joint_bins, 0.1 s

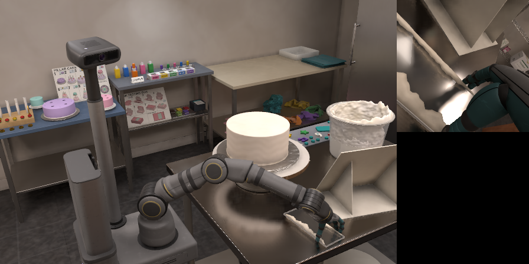R joints 29 52 -22 59 55 54 -71, 565 -326 11, 1 0 -100, 100 7 1, 81, tips 13 -10 103, 18 88 105, 4 89 105. Torso joints 483. Base. Camera -253 -1080 895, 38 83 -42, 90 -43 -4

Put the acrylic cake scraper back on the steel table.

128 128 128 128 128 128 128 255 128 125 127 128 131 127 128 126 128 128 128 128 128
